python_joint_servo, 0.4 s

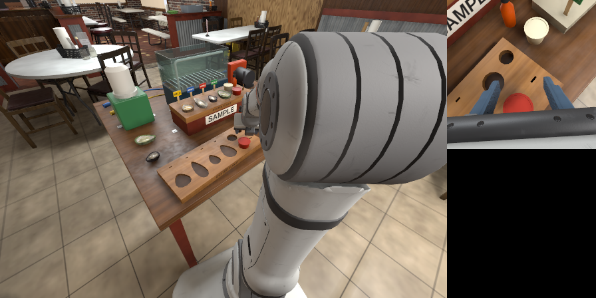R joints 27 -5 128 0 22 1, 473 -207 78, 51 -26 -82, -46 -89 0, 68. Torso joints 261. Base. Camera -1 115 498, 67 -31 -68, -42 -91 0
arm.servo_j([0.464, -0.081, 2.230, -0.005, 0.391, 0.015])
arm.gripper.move(0.068)
torso.move(0.261)
base.move(0.000, 0.000, 0.000)

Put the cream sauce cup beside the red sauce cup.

arm.servo_j([0.541, 0.142, 1.975, 0.112, 0.426, -0.162])
arm.gripper.move(0.072)
